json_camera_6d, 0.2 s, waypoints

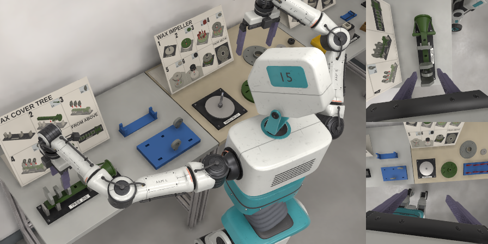R 276 -292 1791, -7 64 77, 89 -31 34, 128. L -448 207 1690, -7 64 77, 69 59 -42, 67. Base. Camera 1631, 7 -64 -77
{"right": {"position": [0.276, -0.292, 1.791], "rotation": [-0.457, -0.703, 0.545, 0.886, -0.311, 0.343], "gripper": 0.128}, "left": {"position": [-0.448, 0.207, 1.690], "rotation": [0.723, -0.498, 0.480, 0.687, 0.590, -0.424], "gripper": 0.067}, "base": [0.000, 0.000, 0.000]}

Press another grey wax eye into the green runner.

{"right": {"position": [0.276, -0.292, 1.791], "rotation": [-0.457, -0.703, 0.544, 0.886, -0.311, 0.343], "gripper": 0.128}, "left": {"position": [-0.404, 0.184, 1.704], "rotation": [0.608, -0.586, 0.535, 0.791, 0.501, -0.351], "gripper": 0.064}, "base": [0.000, 0.000, 0.000]}
